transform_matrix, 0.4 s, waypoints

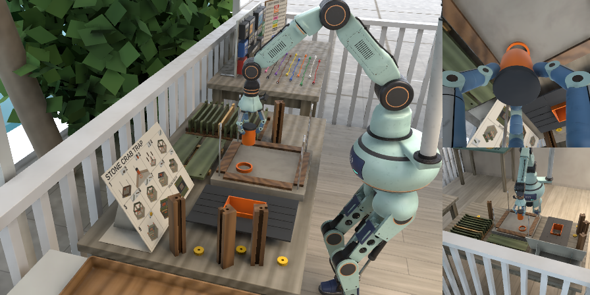R 498 -83 215, -2 -1 -100, -19 98 -1, 50, tips 0 -32 146, 29 17 146, -29 17 146. Base. Camera 692 1460 951, -5 -88 -47, -100 4 3
matrix: -0.982 -0.188 -0.016 0.498 -0.188 0.982 -0.011 -0.083 0.018 -0.008 -1.000 0.215; gripper: 0.050; thumb: 0.000 -0.032 0.146; index: 0.029 0.017 0.146; middle: -0.029 0.017 0.146
base: 0.000 0.000 0.000

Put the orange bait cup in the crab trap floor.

matrix: -0.942 -0.334 -0.014 0.513 -0.334 0.943 -0.005 -0.068 0.015 0.000 -1.000 0.137; gripper: 0.036; thumb: 0.000 -0.021 0.142; index: 0.014 0.008 0.140; middle: -0.014 0.008 0.140
